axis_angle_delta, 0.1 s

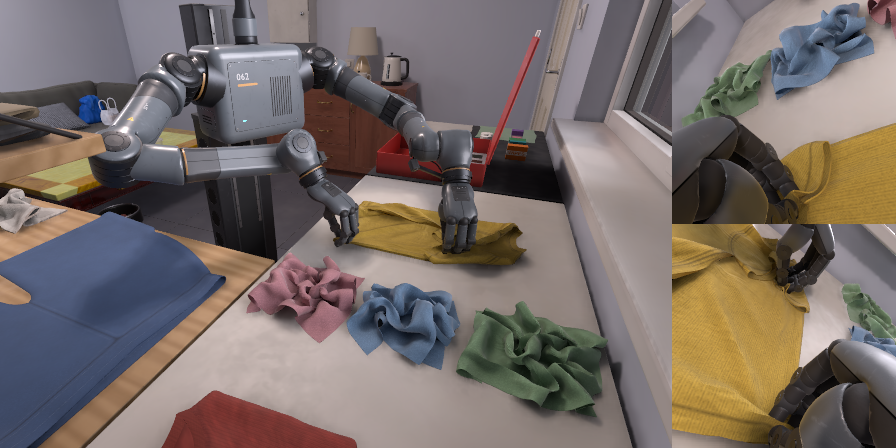R 503 -65 776, 0 0 -100, 96 26 0, 0, tips 18 43 120, 25 58 123, 6 59 123, -14 57 121. L 697 77 778, 0 -2 -100, -76 65 -1, 0, tips 18 -45 119, 25 -59 124, 6 -58 122, -13 -57 121. Base. Camera 1046 -569 1199, -66 59 -47, 67 74 0

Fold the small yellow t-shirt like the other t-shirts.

right position: 0.2 0.0 -0.3; rotation: -0.50 0.83 -0.27 0.3; thumb: 0.2 1.8 -0.8; index: -0.1 -1.4 -0.5; middle: 0.0 -0.7 -0.2; ring: 0.0 -0.2 0.0
left position: -0.2 0.3 -0.4; rotation: 0.53 0.83 0.18 0.4; thumb: 0.2 -1.5 -0.6; index: -0.1 1.5 -0.5; middle: 0.0 0.5 -0.1; ring: 0.0 0.2 0.0
base: 0.0 0.0 0.0
